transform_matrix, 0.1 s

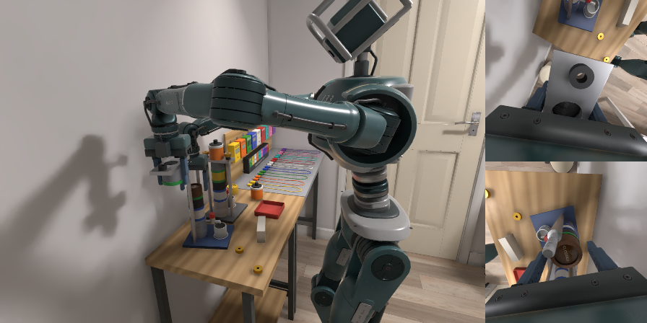R 571 -35 214, 1 -1 -100, 100 4 1, 78. L 532 200 338, -1 0 -100, -100 -4 1, 58. Base. Camera 209 846 608, 18 -93 -31, -98 -18 -5
right matrix: -0.038 0.999 0.006 0.571 0.999 0.038 -0.005 -0.035 -0.006 0.006 -1.000 0.214; gripper: 0.078
left matrix: 0.043 -0.999 -0.012 0.532 -0.999 -0.044 0.000 0.200 -0.001 0.012 -1.000 0.338; gripper: 0.058
base: 0.000 0.000 0.000

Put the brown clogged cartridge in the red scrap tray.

right matrix: -0.038 0.999 0.007 0.571 0.999 0.038 -0.005 -0.035 -0.006 0.006 -1.000 0.214; gripper: 0.040
left matrix: 0.044 -0.999 -0.012 0.531 -0.999 -0.044 0.000 0.200 -0.001 0.012 -1.000 0.339; gripper: 0.040
